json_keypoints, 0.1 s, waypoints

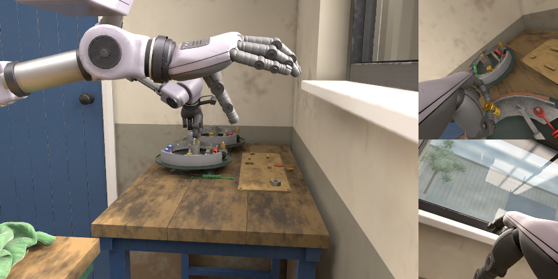R 381 -256 310, 70 26 -67, 71 -17 68, 96, tips 15 -12 123, 26 105 124, 5 106 125, -16 106 122, -40 102 103. L 172 539 87, 0 0 -100, 5 -100 0, 7, tips 16 -30 109, 22 -59 109, 5 -45 62, -12 -43 55, -28 -40 51. Base. Camera 367 -834 346, -11 98 -19, 99 11 0
{"right": {"points": [296.8, -287.0, 389.8, 339.3, -245.8, 270.4, 422.0, -265.5, 349.3], "thumb": [15.0, -12.1, 123.1], "index": [25.9, 105.4, 124.4], "middle": [5.0, 106.3, 125.3], "ring": [-16.1, 106.2, 121.7], "little": [-39.7, 102.0, 103.2]}, "left": {"points": [172.9, 538.4, 206.6, 173.0, 525.4, 86.6, 171.8, 552.4, 86.7], "thumb": [15.7, -30.1, 108.6], "index": [22.0, -59.3, 109.4], "middle": [5.0, -45.1, 62.5], "ring": [-11.8, -42.6, 55.3], "little": [-27.8, -40.5, 50.8]}, "base": [0.0, 0.0, 0.000]}

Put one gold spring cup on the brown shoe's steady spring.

{"right": {"points": [297.6, -287.3, 390.5, 339.1, -246.0, 270.8, 422.4, -265.4, 349.2]}, "left": {"points": [171.9, 540.8, 201.7, 172.1, 530.5, 81.7, 171.2, 550.5, 81.7], "thumb": [17.2, -36.6, 106.9], "index": [21.0, -52.6, 106.3], "middle": [5.0, -44.8, 63.0], "ring": [-11.7, -42.7, 55.3], "little": [-27.4, -39.7, 50.8]}, "base": [-0.3, -0.4, 0.000]}
